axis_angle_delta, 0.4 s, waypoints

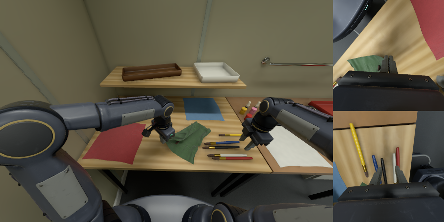R 342 -374 81, 0 0 -100, -100 0 0, 38. L 370 16 65, 0 0 -100, 75 66 0, 2. Base. Head 0 42. Camera 55 -1 550, 74 0 -67, 0 -100 0

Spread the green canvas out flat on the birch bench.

right position: 0.0 0.0 0.0; rotation: -0.28 -0.96 0.00 0.1
left position: 1.0 3.2 -0.2; rotation: -0.01 0.01 -1.00 9.3; gripper: 0.3
base: 0.0 0.0 0.0
head: 0.0 0.1
